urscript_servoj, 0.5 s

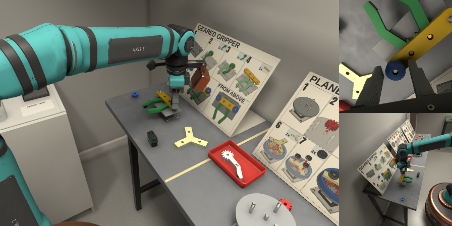R joints -8 -4 105 0 79 48, 608 77 87, 0 0 -100, 64 77 0, 40. Camera 123 -422 568, 54 58 -61, 75 -66 3
servoj([-0.1416, -0.0688, 1.8375, -0.0033, 1.3711, 0.8397])
rq_move(163)

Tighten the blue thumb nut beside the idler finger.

servoj([-0.1386, -0.0692, 1.8384, 0.0047, 1.3703, -0.4189])
